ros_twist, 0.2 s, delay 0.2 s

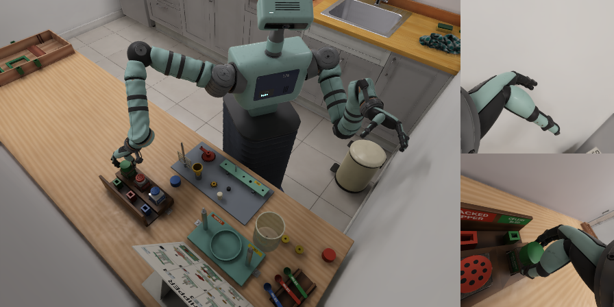R 167 -666 975, -1 -1 -100, -36 -93 1, 50, tips 13 8 105, 18 70 105, 4 71 105. L 589 59 1339, 68 -72 -13, -74 -67 -11, 81, tips 13 10 103, 18 -89 104, 3 -89 105. Base. Camera 930 -497 1896, -59 21 -78, 31 95 2

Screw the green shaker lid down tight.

right_twist: {linear: {x: -0.002, y: -0.002, z: -0.001}, angular: {x: 0.01, y: 0.01, z: -0.04}}
right_gripper: {position: 0.036}
right_thumb: {thumb_x: 0.000, thumb_y: 0.020, thumb_z: 0.000}
right_index: {index_x: 0.000, index_y: -0.022, index_z: 0.000}
right_middle: {middle_x: 0.000, middle_y: -0.020, middle_z: 0.000}
left_twist: {linear: {x: 0.000, y: 0.000, z: 0.000}, angular: {x: 0.00, y: 0.00, z: 0.00}}
left_gripper: {position: 0.081}
left_thumb: {thumb_x: 0.000, thumb_y: 0.000, thumb_z: 0.000}
left_index: {index_x: 0.000, index_y: 0.000, index_z: 0.000}
left_middle: {middle_x: 0.000, middle_y: 0.000, middle_z: 0.000}
cmd_vel: {linear: {x: 0.000, y: 0.000}, angular: {z: 0.00}}
